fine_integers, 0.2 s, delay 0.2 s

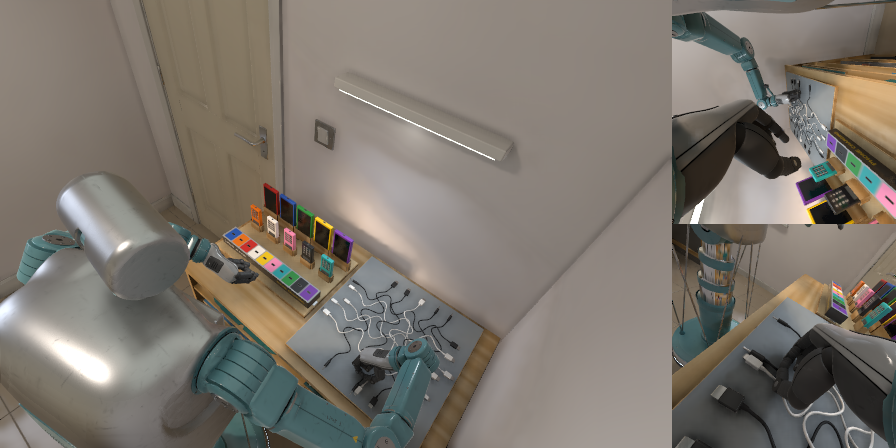R 329 -417 813, -26 5 -97, 21 98 0, 0, tips 18 40 106, 19 51 107, 7 44 68. L 359 -19 1024, 73 -30 -62, 38 92 0, 16, tips 15 -25 124, 15 -69 125, 6 -44 74. Base. Camera -102 -440 1843, 65 26 -71, 45 -89 9
32880,-41688,81322,-3060,-28622,-379,0,1760,3962,10601,1924,5107,10738,679,4351,6841,35882,-1896,102402,4371,22023,-2138,1619,1504,-2492,12416,1506,-6851,12540,617,-4371,7420,0,0,0

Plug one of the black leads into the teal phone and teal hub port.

32869,-41633,80918,-3067,-28658,-357,59,2102,5788,9352,2354,3575,9455,678,4398,6687,35879,-1894,102374,4373,22021,-2142,1639,1473,-2497,12490,1457,-6840,12543,610,-4364,7424,-7,18,0
